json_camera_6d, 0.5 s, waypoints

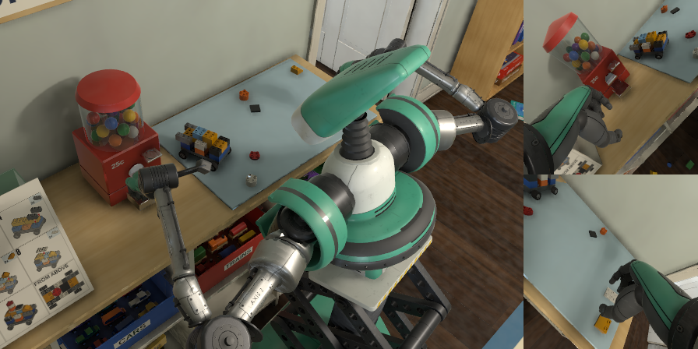R 258 -249 1691, -9 68 72, -85 -43 30, 29, tips 15 16 124, 15 77 125, 7 43 74, -10 40 66, -21 40 59. L -242 67 1251, -6 69 72, 45 67 -60, 29, tips 15 -17 124, 15 -77 125, 6 -44 74, -10 -41 66, -22 -39 60. Base. Camera 1140, 6 -69 -72
{"right": {"position": [0.258, -0.249, 1.691], "rotation": [-0.518, 0.588, -0.622, -0.850, -0.434, 0.298], "gripper": 0.029, "thumb": [0.015, 0.016, 0.124], "index": [0.015, 0.077, 0.125], "middle": [0.007, 0.043, 0.074], "ring": [-0.010, 0.040, 0.066], "little": [-0.021, 0.040, 0.059]}, "left": {"position": [-0.242, 0.067, 1.251], "rotation": [0.893, -0.289, 0.346, 0.447, 0.665, -0.598], "gripper": 0.029, "thumb": [0.015, -0.017, 0.124], "index": [0.015, -0.077, 0.125], "middle": [0.006, -0.044, 0.074], "ring": [-0.010, -0.041, 0.066], "little": [-0.022, -0.039, 0.060]}, "base": [0.000, 0.000, 0.000]}

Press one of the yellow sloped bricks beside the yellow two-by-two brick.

{"right": {"position": [0.317, -0.236, 1.747], "rotation": [-0.700, 0.484, -0.525, -0.711, -0.540, 0.449], "gripper": 0.029, "thumb": [0.015, 0.017, 0.124], "index": [0.015, 0.077, 0.125], "middle": [0.007, 0.043, 0.074], "ring": [-0.010, 0.040, 0.066], "little": [-0.022, 0.040, 0.059]}, "left": {"position": [-0.242, 0.066, 1.250], "rotation": [0.892, -0.288, 0.347, 0.447, 0.667, -0.596], "gripper": 0.029, "thumb": [0.015, -0.017, 0.124], "index": [0.015, -0.077, 0.125], "middle": [0.007, -0.043, 0.074], "ring": [-0.010, -0.041, 0.066], "little": [-0.021, -0.040, 0.059]}, "base": [0.000, 0.000, 0.000]}
